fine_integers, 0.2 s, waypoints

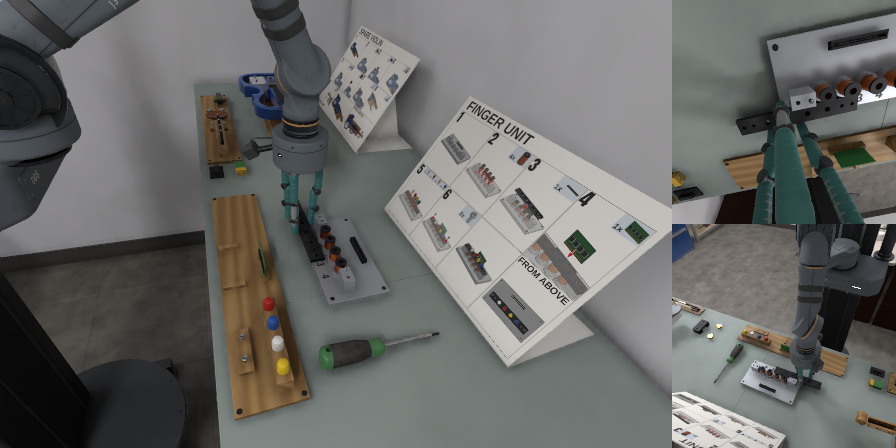R 545 29 27, 0 1 -100, 53 -85 -1, 41. Base. Camera 405 -547 493, 29 73 -62, 95 -30 8
54492,2933,2668,-30117,-8716,36,4062,0,0,0

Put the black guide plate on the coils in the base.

54494,2934,3632,-30116,-8716,39,3131,0,7,2
